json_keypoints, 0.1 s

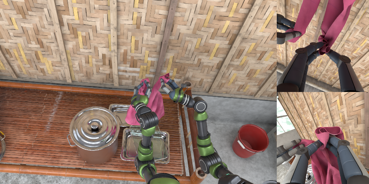R 694 206 744, 74 67 9, 66 -70 -26, 0, tips 0 -3 146, 12 4 147, -12 5 148. L 658 309 743, 98 -18 4, 18 95 -26, 0, tips 0 6 146, 12 -7 148, -12 -6 147. Camera -176 384 1783, 60 -3 -80, 4 -100 7
{"right": {"points": [605.0, 126.3, 733.4, 687.1, 213.5, 746.3, 700.4, 199.4, 741.1], "thumb": [0.0, -2.7, 145.5], "index": [11.5, 4.4, 146.9], "middle": [-11.5, 5.4, 147.8]}, "left": {"points": [540.5, 330.7, 739.0, 660.3, 318.7, 740.8, 656.7, 299.7, 746.0], "thumb": [0.0, 5.8, 146.1], "index": [11.5, -6.6, 147.6], "middle": [-11.5, -5.6, 147.1]}}

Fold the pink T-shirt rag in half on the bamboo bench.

{"right": {"points": [605.9, 126.6, 732.4, 688.0, 213.8, 745.2, 701.3, 199.8, 740.1], "thumb": [0.0, 26.8, 125.5], "index": [11.5, -19.3, 133.1], "middle": [-11.5, -20.5, 132.8]}, "left": {"points": [540.4, 329.2, 738.8, 660.2, 317.2, 740.7, 656.6, 298.3, 745.9], "thumb": [0.0, -25.4, 125.6], "index": [11.5, 19.5, 133.3], "middle": [-11.5, 18.8, 133.2]}}
